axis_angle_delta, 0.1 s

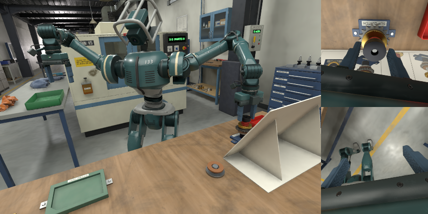R 382 -292 323, 0 0 -100, 0 -100 0, 110. L 219 554 118, -1 1 -100, -50 87 2, 54. Base. Camera 992 395 456, -89 -29 -36, -29 96 -6

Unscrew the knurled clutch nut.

right position: 0.0 0.0 0.0
left position: 0.0 0.0 -0.1; rotation: -0.01 0.03 -1.00 27.6
base: 0.0 0.0 0.0
